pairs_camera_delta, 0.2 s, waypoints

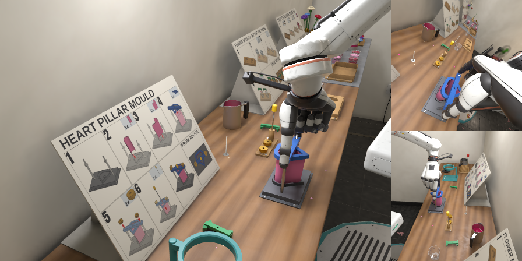R 245 39 878, -1 88 47, 46 -41 79, 94, tips 21 -11 176, 21 144 177, 9 64 89, -15 61 79, -31 60 72. Base. Camera 560, 0 -89 -46

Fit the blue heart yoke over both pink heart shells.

position x=-1 y=+2 z=+1 rotation rx=+0.0 ry=+0.1 rz=+0.1 grip=-16 thumb thumb_x=+2 thumb_y=+36 thumb_z=+4 index index_x=+1 index_y=-36 index_z=+4 middle middle_x=+0 middle_y=+0 middle_z=+0 ring ring_x=+0 ring_y=+0 ring_z=+0 little little_x=+1 little_y=+0 little_z=+0 | base forward=+0 left=+0 turn_left=+0.0
